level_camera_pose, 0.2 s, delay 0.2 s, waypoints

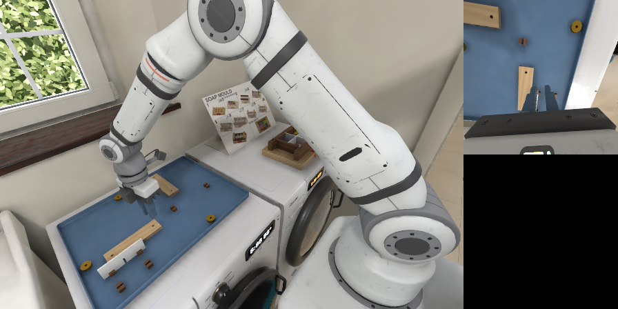R -269 451 420, 1 100 0, 86 -1 -50, 16. Base. Camera 1424, -4 54 84, 100 7 0
R433613355501600500586499450016 B500500500

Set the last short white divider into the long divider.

R417616340501600500580499441016
